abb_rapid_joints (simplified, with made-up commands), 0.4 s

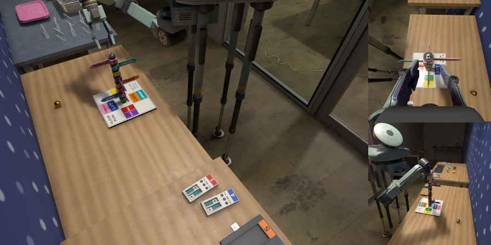R joints 55 91 -51 118 137 -97 -38, 525 109 336, -26 52 -82, 90 44 0, 50. Torso joints 603. Base. Camera 283 1124 944, -7 -65 -76, -99 10 0
MoveAbsJ [55.2,90.5,-51.0,117.8,136.5,-97.1,-37.9], v10, fine, tool0;
g_MoveTo 49.6;
Set_torso [602.6];
Set_base [0.0,0.0,0.0];

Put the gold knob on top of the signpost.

MoveAbsJ [48.0,90.4,-58.0,107.4,130.7,-103.6,-53.7], v200, fine, tool0;
Set_torso [600.8];
Set_base [-0.2,0.2,0.0];
